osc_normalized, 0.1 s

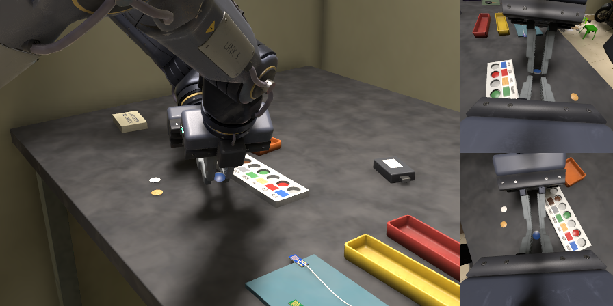R 492 -28 46, 9 55 -83, 99 -16 0, 16. L 496 -1 28, -14 -85 -50, -99 16 0, 16. Camera 236 -725 393, 33 85 -40, 93 -38 -3

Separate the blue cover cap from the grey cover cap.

[0.000, 0.000, 0.000, 0.000, 0.000, 0.000, 1.00, -0.006, -0.009, 0.000, 0.000, 0.000, 0.000, 0.71]
